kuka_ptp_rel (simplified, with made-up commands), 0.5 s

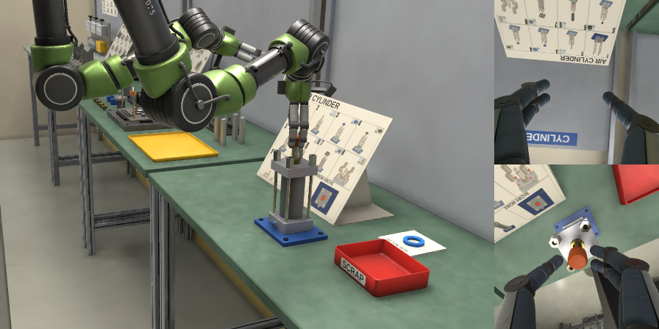R joints -19 20 91 29 -82 135, 578 10 233, 0 0 -100, -38 -93 0, 40, tips 0 -29 146, 12 28 146, -12 28 146. L joints -2 -4 122 -49 -63 -61, 617 278 373, 92 0 -40, 0 100 1, 80, tips 0 49 146, 12 -48 147, -12 -48 147. Torso joints 833. Base. Camera -93 -1102 569, 42 85 -30, 90 -43 4

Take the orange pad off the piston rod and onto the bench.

R: PTP_REL {A1 0.17, A2 0.47, A3 -0.56, A4 -0.11, A5 -0.48, A6 -0.01}
R: GRIP(22.7)
R: SET_thumb({thumb_x 0.0, thumb_y 6.5, thumb_z 0.0})
R: SET_index({index_x 0.0, index_y -4.8, index_z 0.0})
R: SET_middle({middle_x 0.0, middle_y -4.8, middle_z 0.0})
L: GRIP(79.9)
